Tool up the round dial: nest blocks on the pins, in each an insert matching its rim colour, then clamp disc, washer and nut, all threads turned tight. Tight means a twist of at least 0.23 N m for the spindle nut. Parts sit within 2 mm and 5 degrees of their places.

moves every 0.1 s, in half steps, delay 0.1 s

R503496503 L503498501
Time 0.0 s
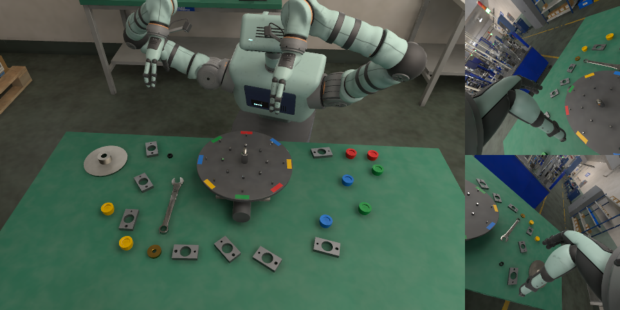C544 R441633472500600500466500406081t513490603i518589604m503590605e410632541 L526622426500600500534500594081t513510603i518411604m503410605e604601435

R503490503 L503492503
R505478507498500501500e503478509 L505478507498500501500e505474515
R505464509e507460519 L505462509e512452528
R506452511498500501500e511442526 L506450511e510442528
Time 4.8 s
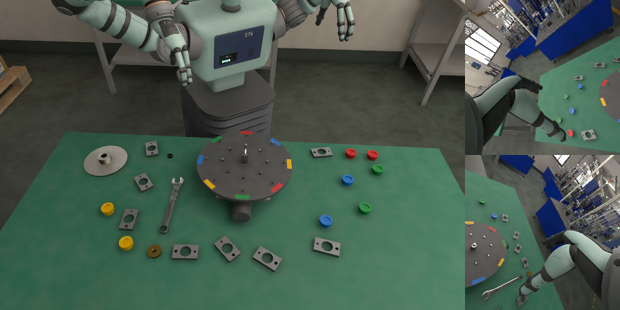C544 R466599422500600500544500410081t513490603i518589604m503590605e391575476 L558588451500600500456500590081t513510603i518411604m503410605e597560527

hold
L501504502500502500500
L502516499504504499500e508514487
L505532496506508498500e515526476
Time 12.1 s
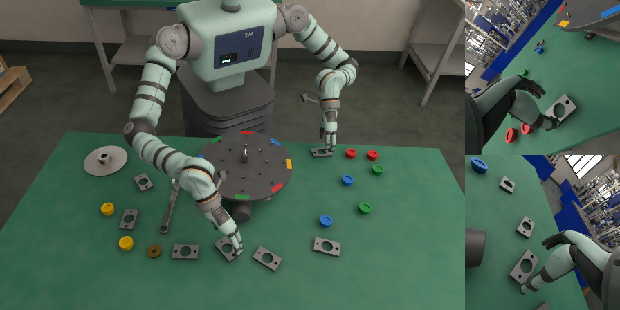C544 R492693366500600500563500422081t513492604i518587605m503587605e427659436 L575693459500600500490500599054t513493604i518427606m504426605e610669543

R501516502 L499516503
R501506502 L501506502
hold
hold
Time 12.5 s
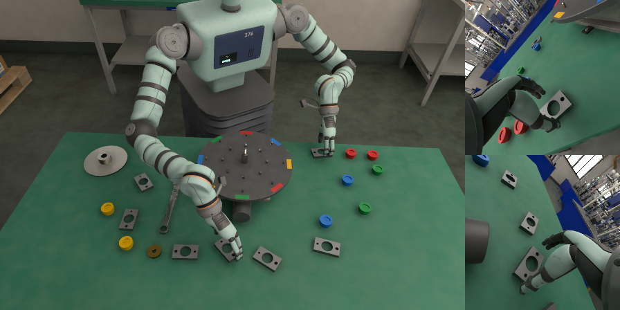C544 R492697366500600500563500422081t513492604i518587605m503587605e428661438 L575697459500600500490500599055t513495605i518427606m504427605e609671545

R499496503
hold
R499498503t500505501i500495501m500497500
R499508503t500507501i500492501m500495500
R500520500m500495500
R500520500t500504500i500495500m500495500
R501516502t500503500i500496500m500495500
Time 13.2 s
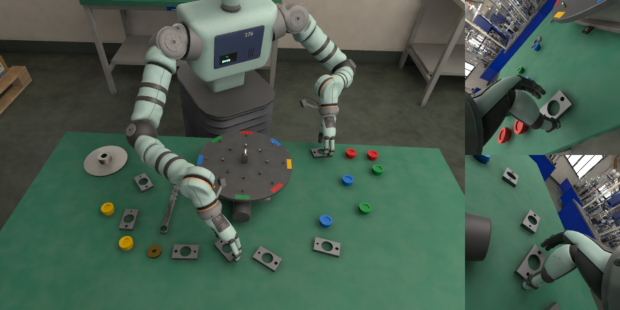C544 R492699365500600500563500422071t513498605i518580606m503583605e428662438 L575697459500600500490500599055t513495605i518427606m504427605e609671545

R499508504t500503500i500496500m500495500
Rt500498500i500501500m500495500
R499498503i500501500m500495500
Rt500505500i500497500m500499500
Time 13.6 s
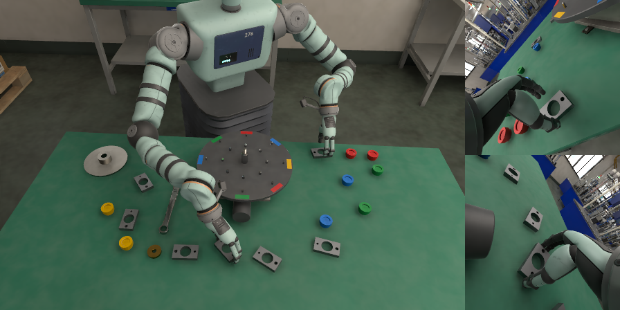C544 R492702366500600500563500422067t513498605i518578605m504577605e429663439 L576697459500600500490500599055t513495605i518427606m504427605e609671545

Rt500514501i500491501m500497500
Rt501522500i500486500m500495500
Rt501521500i500486500m500492500
hold
Rm500492499
hold
R501494502
R499480504500498500500
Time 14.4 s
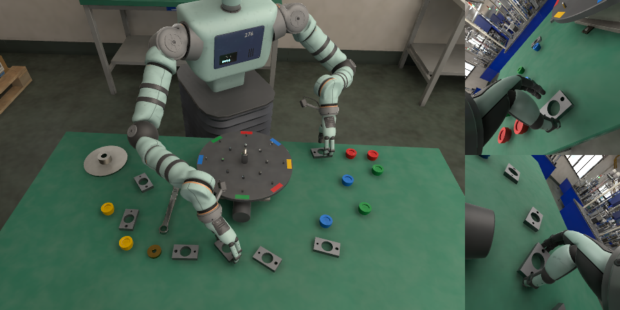C544 R492702365500600500563500422063t513501605i518576606m504576605e428663439 L576697459500600500490500599055t513495605i518427606m504427605e609671545

R499464509500496500500
R496446525500488500500
R492430543500478500500
R489426559500472500500
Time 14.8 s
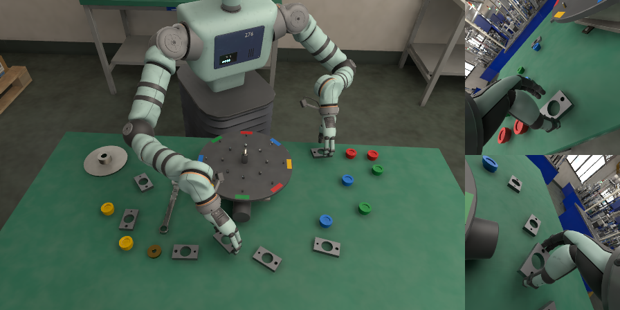C544 R491693369500600500568500427063t513501605i518576606m504576605e426661438 L576697459500600500490500599055t513495605i518427606m504427605e609671545

R489430572500470500500
R489438578502468499500
R486448583502468499500
R485460590503468501500e455488518
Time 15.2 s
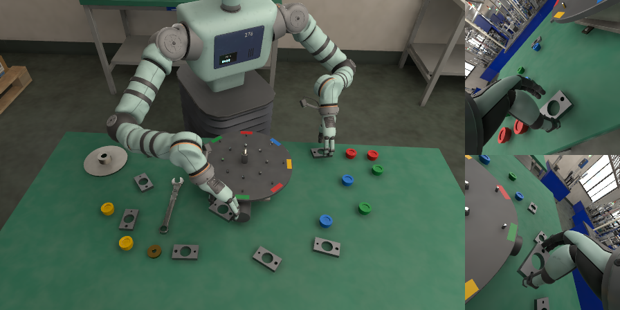C544 R489680385500600499583499444063t513501605i518576606m504576605e415656440 L575697459500600500490500599055t513495605i518427606m504427605e609671545

R485470596503470501500
R485480596502470499500
R485488598502468499500
R485490598502468499500
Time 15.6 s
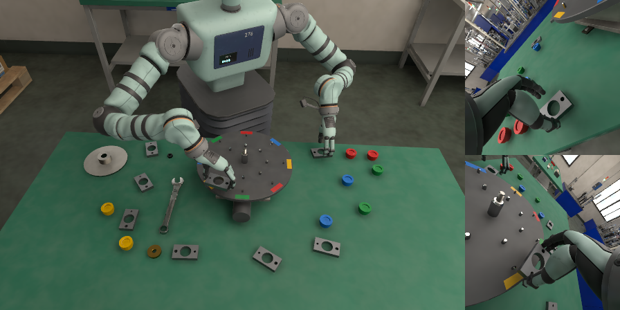C544 R485674408500600499595500468063t513501605i518576606m504576605e401653446 L575697459500600500490500599055t513495605i518427606m504427605e609671545

R485492598503468501500e467498526
R486496594503470501500
R486502583502474499500
R491510558502484499500
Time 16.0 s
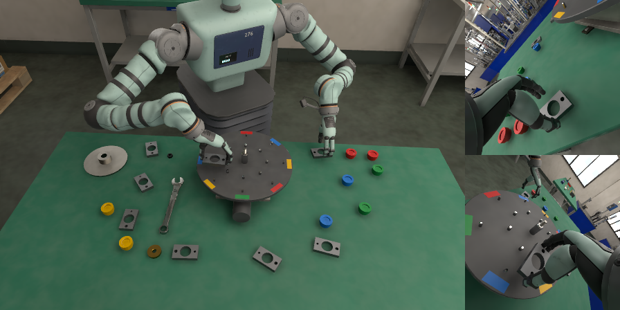C544 R482674428500600499599500489063t513501605i518576606m504576605e394652453 L575697459500600500490500599055t513495605i518427606m504427605e609671545

R495514534
R497510516
hold
hold
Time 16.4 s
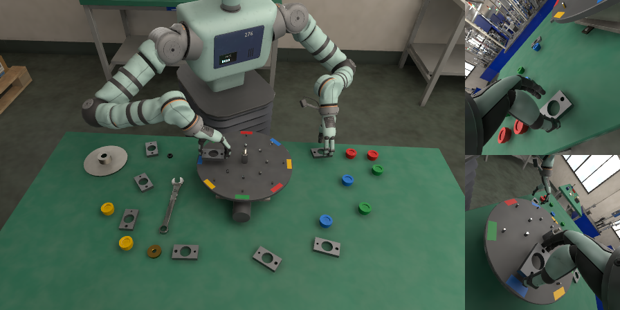C544 R482677432500600499600500491063t513501605i518576606m504576605e393653455 L575697459500600500490500599055t513495605i518427606m504427605e609671545

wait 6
R501500502
R503502501500498500500
R503506501
R503508501
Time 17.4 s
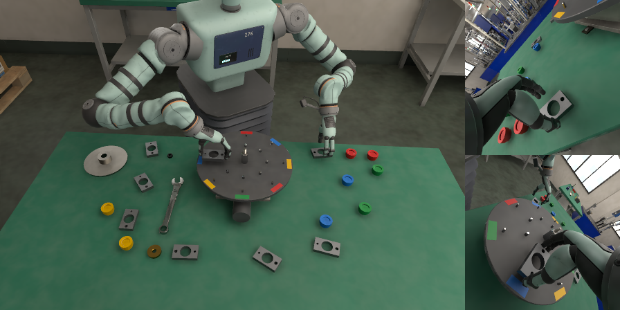C544 R482677432500600500600500492063t513501605i518576606m504576605e393654455 L575697459500600500490500599055t513495605i518427606m504427605e609671545

R501506502
R499506503
R499508503t500521500i499487500
R501508502
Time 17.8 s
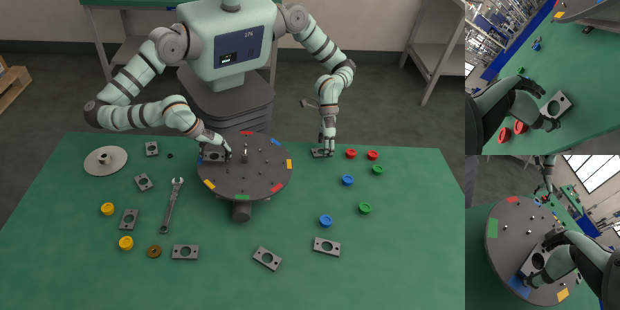C544 R482680432500600500600500492063t513501605i518576606m504576605e393655456 L575697459500600500490500599055t513495605i518427606m504427605e609671545

R501504502e505514502
hold
hold
hold
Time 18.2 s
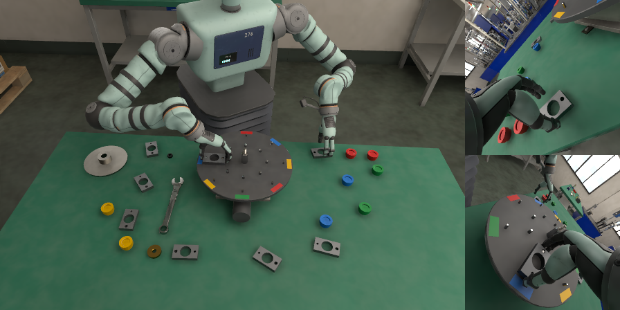C544 R482681432500600500600500492063t513501605i517576606m503576605e394657456 L575697459500600500490500599055t513495605i518427606m504427605e609672545

Rt500517500i500489500m501494500
R499498503t500506500i500496500m500498500
Rt500499500i500501500m500501500
Rt500499500
Rt500499500i500502500m500502500
R501496502t500499500i500502500m500503500
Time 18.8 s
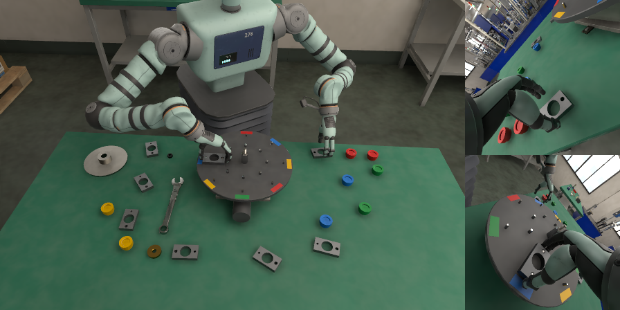C544 R482681432500600500600500492067t512498605i518577605m503577605e394657456 L575697459500600500490500599055t513495605i518427606m504427605e609671545

Rt500496500i500506500m500506500
R499494503t500493499i500506500m500509500
R498482501i500506500
R497468492t500498500i500504500
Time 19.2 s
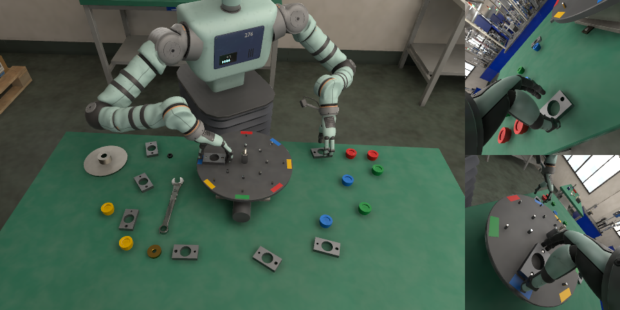C544 R482679431500600500600500492081t512492604i518585605m503586605e393656456 L575697459500600500490500599055t513495605i518427606m504427605e609671545

R491464467
R483468440500498500500
R479482421
R476496411500498500500e521502482
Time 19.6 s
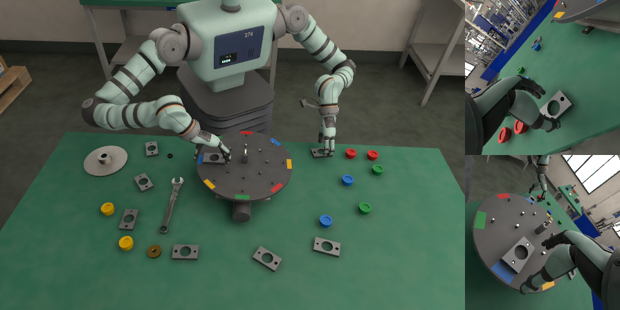C544 R480674422500600500600500493081t512492604i518585606m503587605e394651453 L576697459500600500489500599055t513495605i518427606m504427605e609671545

R474506407
R474510407t500499500
R476518411498498501500 L499498503
R476524413
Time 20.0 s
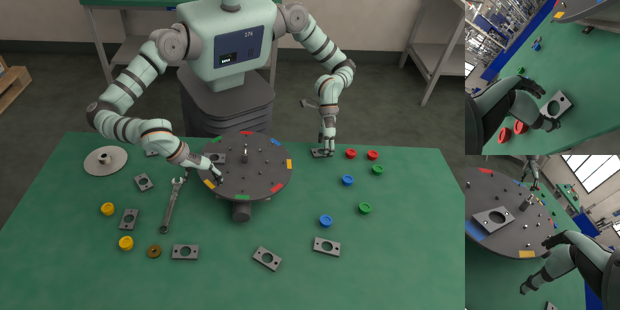C544 R474676401500600501600500494081t512492604i518585606m503587605e399651448 L575697459500600500489500599055t513495605i518427606m504427605e609671545

R476530413
R475536416
R476540419
R479542421496498501500
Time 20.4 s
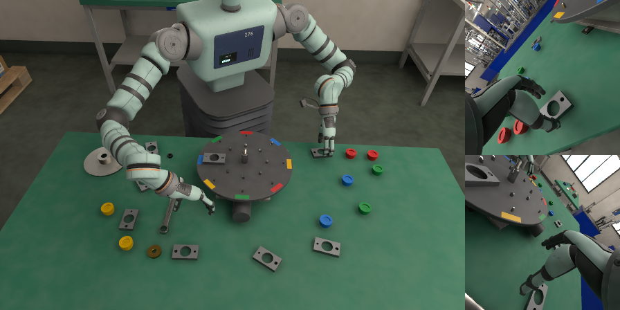C544 R468683382501600501600499495081t512491604i518585606m503587605e407653442 L575697459500600500490500599055t513495605i518427606m504427605e609671545

R480542424
R483542434
R489536457499500503500
R495528479
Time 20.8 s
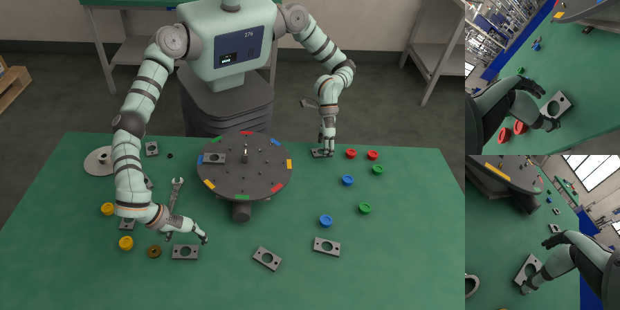C544 R464694365501600501600499496081t512491604i518585606m503587605e424651433 L575697459500600500489500599055t513495605i518427606m504427605e609671545

R497516492
R497506499
hold
hold
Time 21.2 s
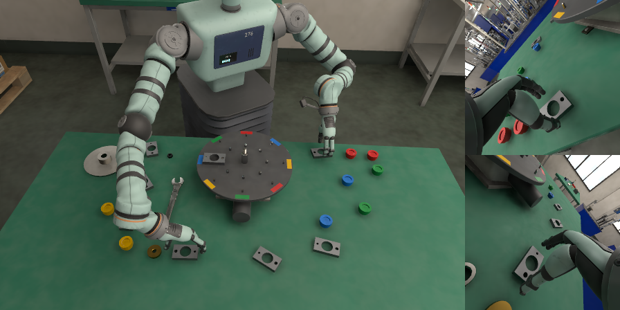C544 R463697363500600500600500496081t512491604i518585606m503587605e426650433 L575697459500600500490500599055t513495605i518427606m504427605e609671545

R501496504
hold
R499498504t500502501i500500499m500497500
R501508504t500505501i500498500m500495500
R501520504m500495500
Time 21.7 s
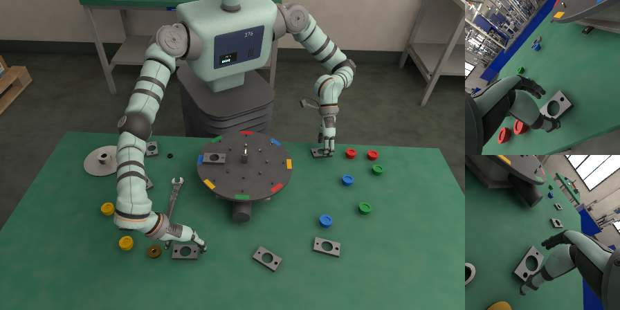C544 R463697363500600500600500496080t512493604i518584606m503586605e427651433 L575697459500600500489500599055t513495605i518427606m504427605e609671545

R501522504t500505500i500500499m500495500
R499516504t500504500i500502499m500495500
R499506504i500503498m500495500
Rt500504500i500508498m500495500
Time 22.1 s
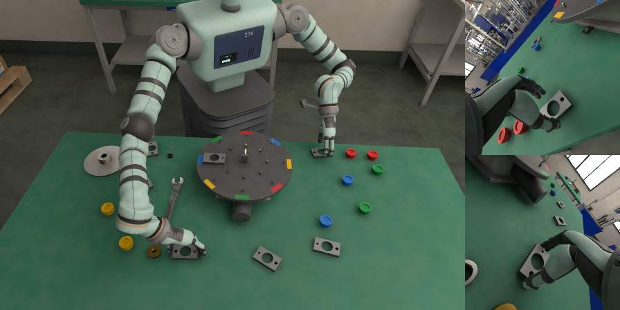C544 R464702364500600500600500496069t513498605i517579607m503580605e428652433 L575697459500600500490500599055t513495605i518427606m504427605e609671545

Rt500499500m500495500
Rt500502500i500504499m500499500
Rt501511501i500495501m500496500
Rt501520501i500489503m500495500
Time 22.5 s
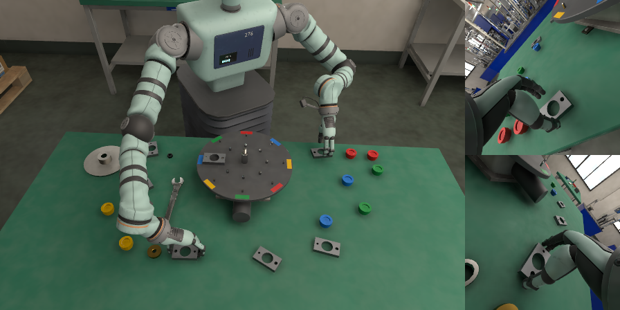C544 R464702364500600500600500496071t512498605i517586605m503577605e428652433 L575697459500600500490500599055t513495605i518427606m504427605e609671545

Rt501522500i500488502m500493500
Ri500491501m500490499
Rt500518499m500489499
hold
R501494504
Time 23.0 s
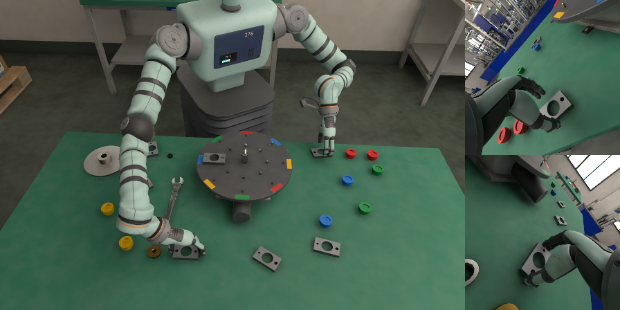C544 R464702364500600500600500496063t513503605i517579607m503578605e428652433 L575697459500600500490500599055t513495605i518427606m504427605e609671545

R504480505
R508462510500504500500
R525446523500514500500
R546436541500524500500
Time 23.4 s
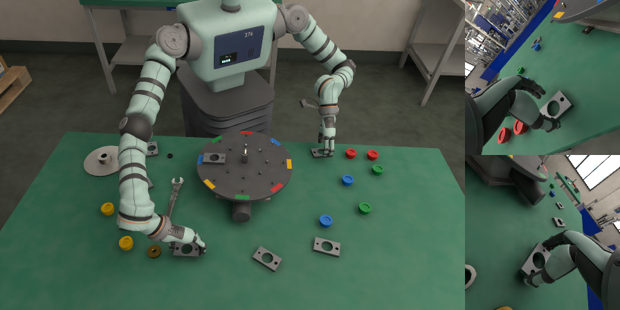C544 R465697365500600500600500493063t513503605i517579607m503578605e423653435 L575697459500600500490500599055t513495605i518427606m504427605e609671545

R559438554500528500500
R568444561499530498500
R570448562499532498500e481508513
R570450562501532497500
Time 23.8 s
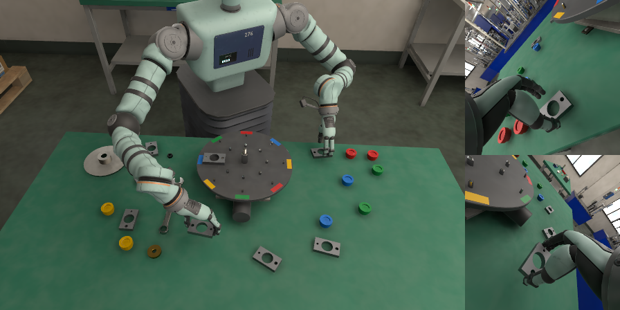C544 R479685376499600499596501472063t513503605i517579607m503578605e414655439 L575697459500600500489500599055t513495605i518427606m504427605e609671545

R572452562501530497500t499518499i500493501m501489499
R573454564501530497500
R574464566501530497500
R576476567502530499500
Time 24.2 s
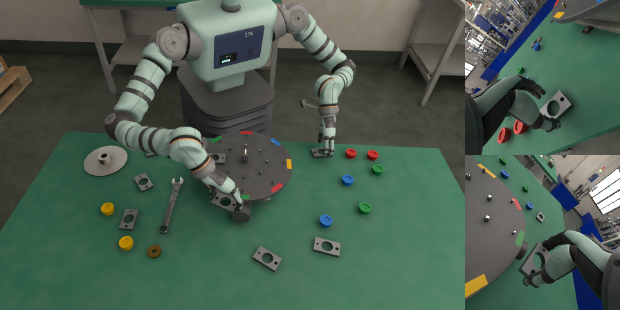C544 R493676388500600499588500452063t513503605i518579607m504578605e415653438 L575697459500600500489500599055t513495605i518427606m504427605e609671545

R578484566500532500500e551508482
R578492566499532498500
R575498565501530497500
R568504561502526499500
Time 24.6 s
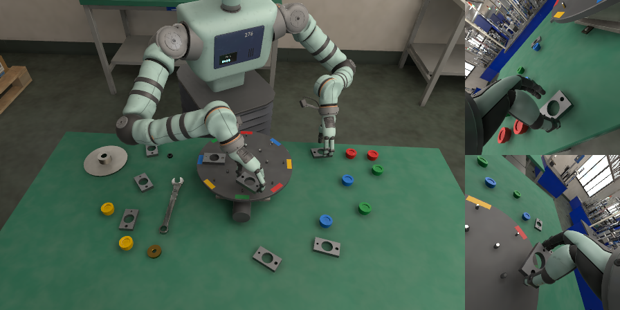C544 R512673404500600499572500431063t513503605i518579607m504578605e428654434 L575697459500600500489500599055t513495605i518427606m504427605e609671545

R547512543502516499500
R525516523
R508512510499502498500
R499502504
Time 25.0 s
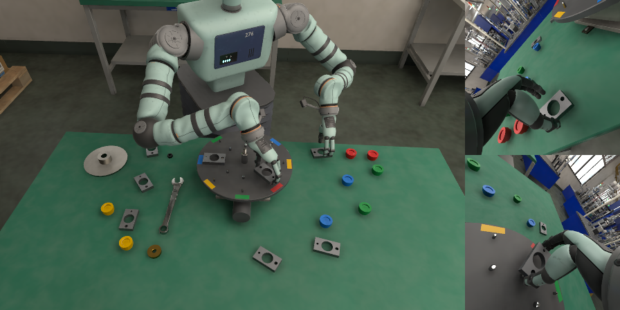C544 R521676412500600500565500424063t512503605i518579607m504578605e435656433 L576697459500600500490500599055t513495605i518427606m504427605e609671545

hold
hold
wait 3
R498498501
hold
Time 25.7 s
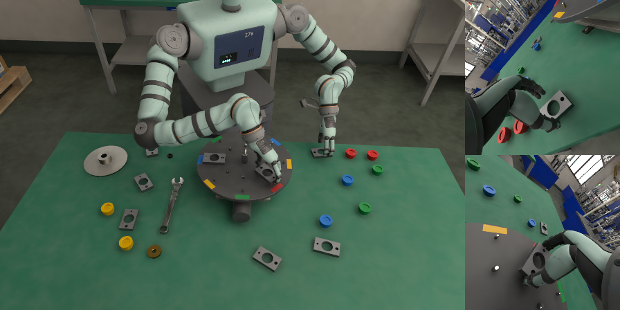C544 R521677412500600500565500424063t512503605i518579607m504578605e435657434 L575697459500600500489500599055t513495605i518427606m504427605e609671545

R498496501
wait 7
R499498503
R496500501
R494500502
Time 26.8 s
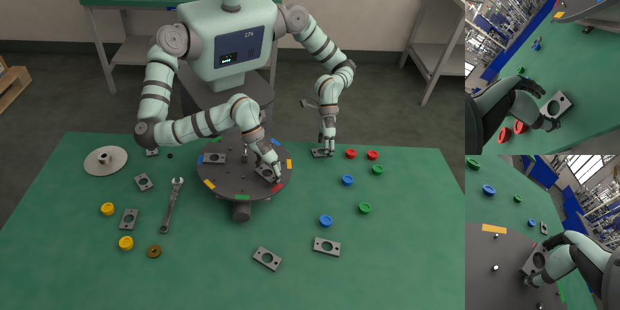C544 R521677412500600500565500424063t512503605i518579607m504578605e435657434 L575697459500600500490500599055t513495605i518427606m504427605e609671545

R497500503
R499502503
R499506503
R498506501
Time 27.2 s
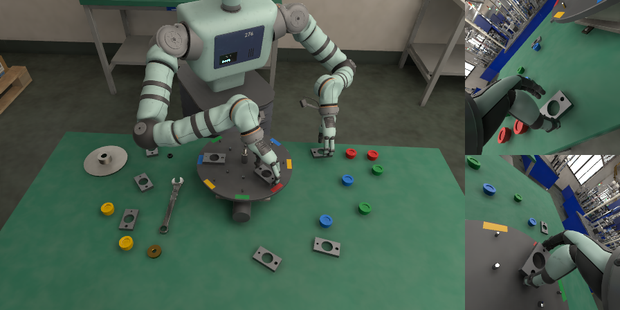C544 R521678412500600500565500424063t512503605i518579607m504578605e434657434 L575697459500600500490500599055t513495605i518427606m504427605e609671545

R498508501
R499508503
R499508503
R499506503
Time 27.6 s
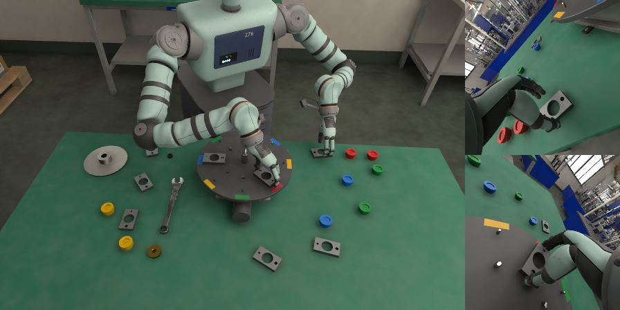C544 R521680412500600500565500424063t512503605i518579607m504578605e434658435 L575697459500600500490500599055t513495605i518427606m504427605e609671545

hold
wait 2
R498498501t501510500i500496501m500494500
Rt500501500i500499500m500499500
R499498503t500499500i500501500m500501500
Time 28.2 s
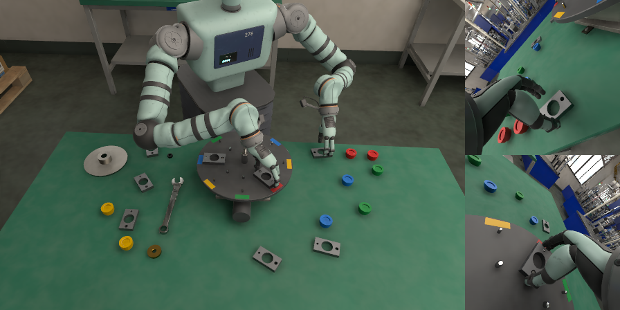C544 R521681412500600500565500424064t513502605i518579607m504578605e434659435 L575697459500600500490500599055t513495605i518427606m504427605e609671545

Rt500499500i500502500m500502500
Rt500499500i500502499m500502500
Rt500498500i500502499m500503500
Rt500493500i500504499m500507500
R498494501t500493500i500507498
